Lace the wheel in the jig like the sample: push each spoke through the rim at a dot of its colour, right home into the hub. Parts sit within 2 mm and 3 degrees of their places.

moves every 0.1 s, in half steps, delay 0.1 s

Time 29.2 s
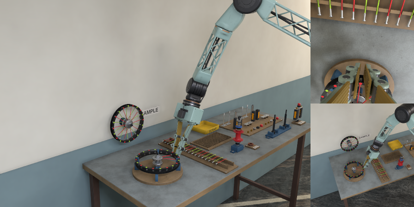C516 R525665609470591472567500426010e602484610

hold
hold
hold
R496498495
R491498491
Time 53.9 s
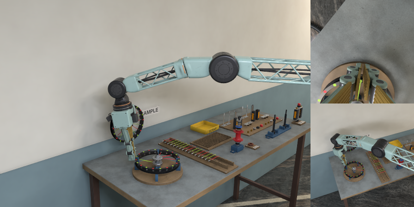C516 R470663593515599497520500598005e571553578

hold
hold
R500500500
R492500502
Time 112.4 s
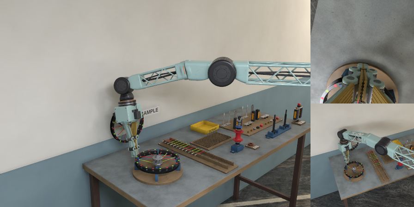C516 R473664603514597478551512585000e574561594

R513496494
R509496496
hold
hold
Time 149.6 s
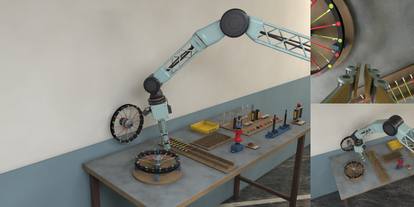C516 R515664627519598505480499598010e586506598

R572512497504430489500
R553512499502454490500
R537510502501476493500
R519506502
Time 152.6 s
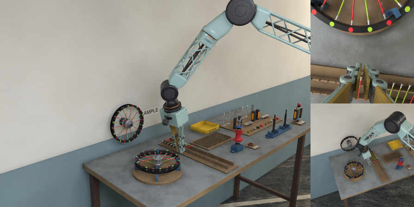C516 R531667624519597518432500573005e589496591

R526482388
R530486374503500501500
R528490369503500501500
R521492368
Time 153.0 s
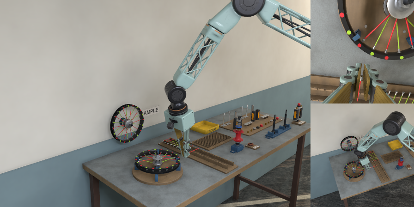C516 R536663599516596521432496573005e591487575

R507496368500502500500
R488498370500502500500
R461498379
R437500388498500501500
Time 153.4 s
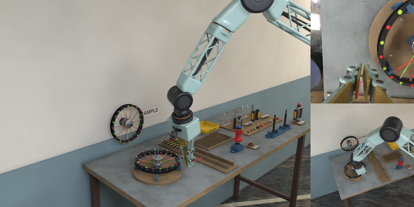C516 R536661571515596524432493573005e591483554

R414504400499500503500
R398504407
R387504417498500505500
R380504427499500507500
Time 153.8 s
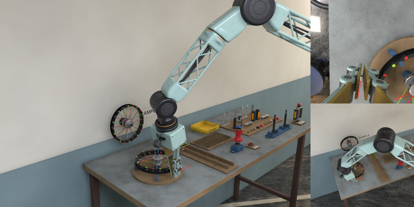C516 R517661549516596524432493573005e586494539

R377504437500500509500
R375506449
R384506472500498509500
R394506487
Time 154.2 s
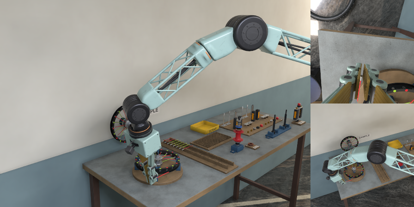C516 R491662536515596525433491574005e579515531

R406504503498498510500
R417506522
R425504538
R434504552501498506500
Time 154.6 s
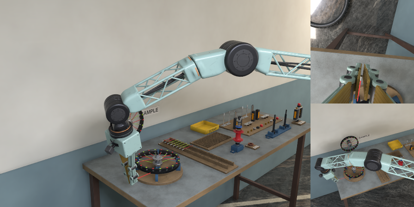C516 R473662538512596524433490573005e573537532

R446506559501500506500
R463502553
R477504540
R491502522
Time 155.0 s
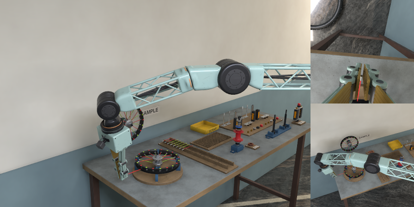C516 R463662548510597523433489573005e570555539

hold
hold
hold
hold
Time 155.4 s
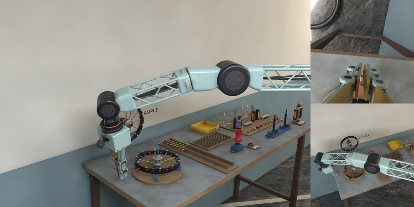C516 R462662550509597524433488573005e570557540

hold
R501500502
R504500503
R507502505502498499500
R511502510503498496500
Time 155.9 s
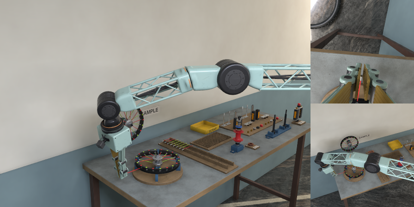C516 R463663551509597524433488573005e570556540

R516504515505500496500
R521506521505502493500
R528506526507500492500
R533508531508500489500
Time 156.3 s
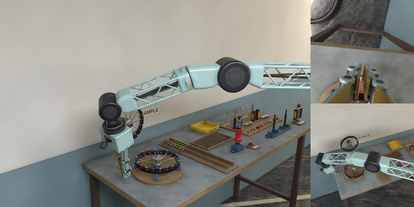C516 R466664554512595527432488572005e570554541

R534504530509500491500
R532506529509500491500
R529500524509500491500
R524498522507500492500
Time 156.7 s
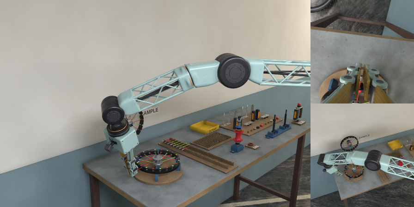C516 R473665561518593533431488571005e570550542

R517498516505500493500
R511498510
R510500506
R509498509501502497500
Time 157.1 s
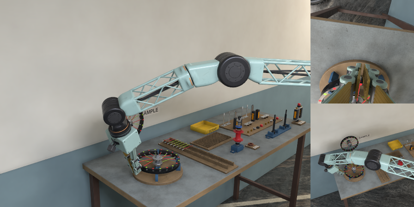C516 R477665564521591536431488571005e570549542

R509498509
R509500509
R507498505
hold
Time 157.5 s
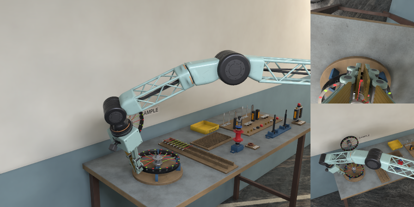C516 R479664565522591536431488572005e570547543

hold
R500500500
hold
hold
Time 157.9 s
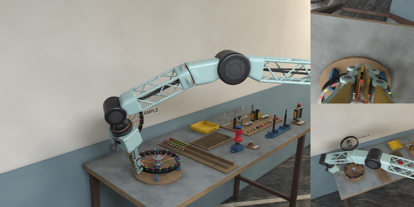C516 R479664565522591536431489572005e570547543

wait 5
R500500500500500500510
R500500500500500500504
hold
hold
hold
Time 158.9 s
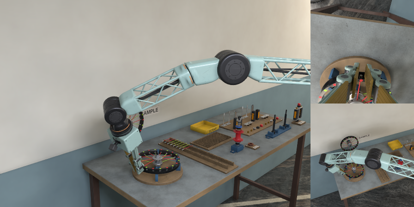C516 R479664566522591536431489572011e570547543

hold
hold
R496500497
R491500491
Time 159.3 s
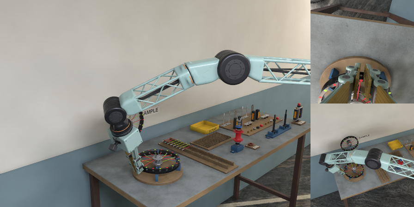C516 R479664565522591536431489572010e570547543

R491502491
hold
hold
R500498500501498502490
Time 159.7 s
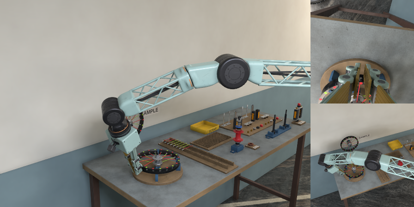C516 R477665564522591536431489572010e570551542

hold
R499498498500500500500
R500502500
hold
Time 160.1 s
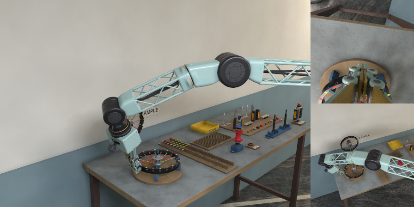C516 R477665564522591536431488571000e570549542

R504498503
R505498506
R508498507
R507498505
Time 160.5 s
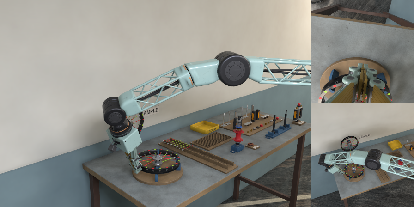C516 R478664565522591536431488571000e570548542

hold
hold
hold
R494494496
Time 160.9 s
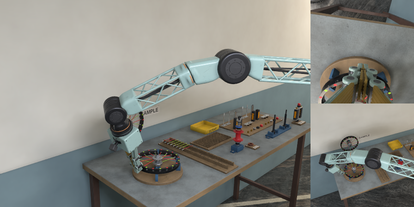C516 R479664565522591536431488571000e571546543

R487484495
R488466521
R498450561500500500510
R516440601497500499500
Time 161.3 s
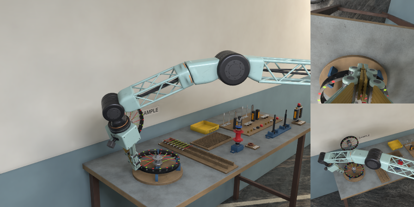C516 R476660566521591535431489571000e570548543

R536438625493500499500
R554460625490500498500
R572472621491500500500
R586486614491500500500
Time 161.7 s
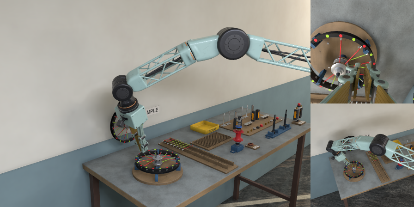C516 R485649593522592531431492572010e574526560

R596498607491500500500
R602512600491500500500
R602526593491502500500
R596542580491502500500
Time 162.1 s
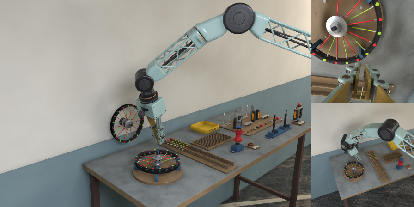C516 R506650616520595525430496572010e583503577

R588552567491502500500
R574556547493502499500
R557554535494504501500
R540544523
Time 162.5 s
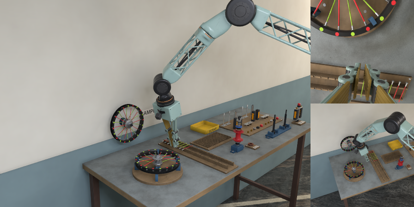C516 R524662629519596519431499573010e589496591

R527530514
R513514505499500498500
hold
hold
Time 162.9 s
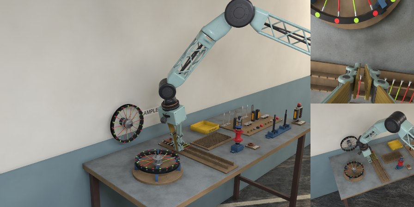C516 R529667632519597517432500573010e589498595

hold
R501512502
R504520503
R506524504
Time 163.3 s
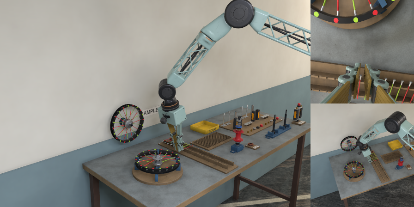C516 R529669632519597517432500573010e589498595

R506518504
R505510506
R505504506
R504500505
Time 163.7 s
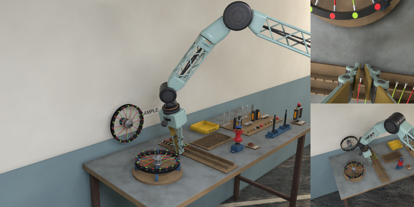C516 R531672633519597517432500573010e588501596

R504500503
hold
hold
R500500500500500500490
hold
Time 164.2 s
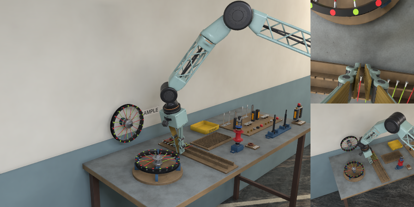C516 R531672633519597517432500573010e588501597

hold
hold
hold
hold
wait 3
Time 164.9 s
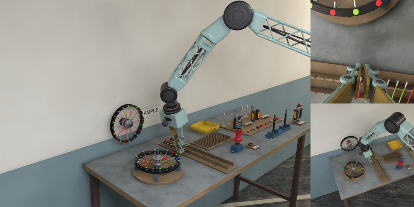C516 R531672633519597517432500573005e588501597

hold
R493496495
R488490488
R479476479
R476464469500498500500
R495464440502494499500
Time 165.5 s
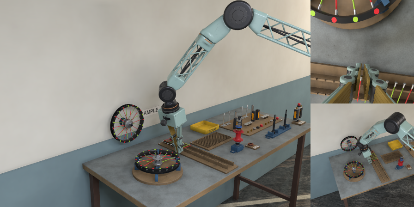C516 R529670631519597517432500573005e588500595

R521472410502490499500
R537478384504484498500
R543482373504482494500
R540490367503482492500
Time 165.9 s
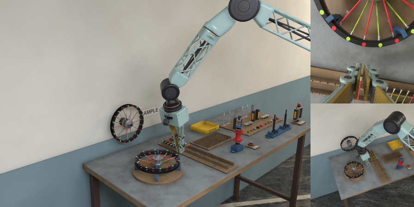C516 R531663613517596521426498568005e590490582

R530494364501482493500
R514496362501480493500
R496502362502482495500
R474508364502482495500
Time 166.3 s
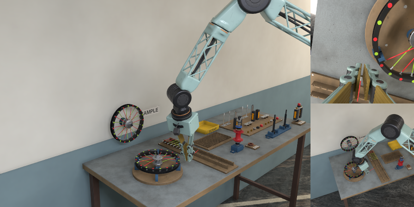C516 R538661584516595527417498556005e591484559

R455510366502482495500
R440512371501480497500
R428512379502480499500
R417514389503480501500
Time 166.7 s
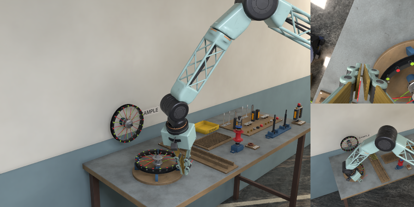C516 R529663555516593532410501543005e588491537

R407518400503480501500
R401516424504482503500
R400516449504482503500
R406514481502482504500
